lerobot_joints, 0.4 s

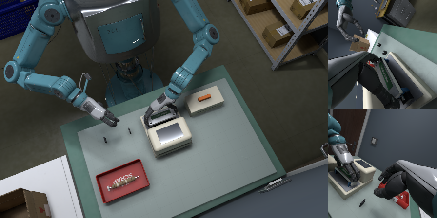R joints 28 52 -26 127 48 -51 39, 479 -165 175, 23 46 -86, 90 24 37, 28, tips 15 25 125, 21 68 126, 4 68 125. L joints 54 23 -53 94 63 -66 -45, 515 28 85, 34 -2 -94, 0 100 -2, 96, tips 15 22 118, 21 -117 118, 4 -116 120. Torso joints 375. Base. Camera 903 -104 1187, -35 13 -93, 37 93 -1
{"right_j1.pos": 28.2, "right_j2.pos": 51.9, "right_j3.pos": -25.9, "right_j4.pos": 126.8, "right_j5.pos": 48.1, "right_j6.pos": -50.9, "right_j7.pos": 38.8, "right_grip.pos": 29, "right_thumb_x.pos": 15.3, "right_thumb_y.pos": 25.2, "right_thumb_z.pos": 124.7, "right_index_x.pos": 21.4, "right_index_y.pos": 68.0, "right_index_z.pos": 125.8, "right_middle_x.pos": 3.6, "right_middle_y.pos": 67.8, "right_middle_z.pos": 125.4, "left_j1.pos": 54.5, "left_j2.pos": 22.9, "left_j3.pos": -52.5, "left_j4.pos": 93.6, "left_j5.pos": 63.0, "left_j6.pos": -66.4, "left_j7.pos": -44.9, "left_grip.pos": 100, "left_thumb_x.pos": 15.2, "left_thumb_y.pos": 21.6, "left_thumb_z.pos": 117.7, "left_index_x.pos": 21.1, "left_index_y.pos": -117.4, "left_index_z.pos": 117.7, "left_middle_x.pos": 4.1, "left_middle_y.pos": -116.3, "left_middle_z.pos": 120.0, "t1.pos": 374.5, "forward.pos": 0.0, "left.pos": 0.0, "turn_left.pos": 0.0}

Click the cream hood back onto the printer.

{"right_j1.pos": 28.2, "right_j2.pos": 51.9, "right_j3.pos": -25.9, "right_j4.pos": 126.8, "right_j5.pos": 48.1, "right_j6.pos": -50.9, "right_j7.pos": 38.8, "right_grip.pos": 29, "right_thumb_x.pos": 15.4, "right_thumb_y.pos": 25.1, "right_thumb_z.pos": 124.7, "right_index_x.pos": 21.4, "right_index_y.pos": 68.1, "right_index_z.pos": 125.8, "right_middle_x.pos": 3.6, "right_middle_y.pos": 67.9, "right_middle_z.pos": 125.4, "left_j1.pos": 57.9, "left_j2.pos": 22.9, "left_j3.pos": -51.1, "left_j4.pos": 95.8, "left_j5.pos": 64.8, "left_j6.pos": -70.4, "left_j7.pos": -42.1, "left_grip.pos": 100, "left_thumb_x.pos": 14.2, "left_thumb_y.pos": 28.3, "left_thumb_z.pos": 112.9, "left_index_x.pos": 21.1, "left_index_y.pos": -122.3, "left_index_z.pos": 113.2, "left_middle_x.pos": 4.1, "left_middle_y.pos": -123.1, "left_middle_z.pos": 114.3, "t1.pos": 374.6, "forward.pos": 0.2, "left.pos": 0.1, "turn_left.pos": 0.0}
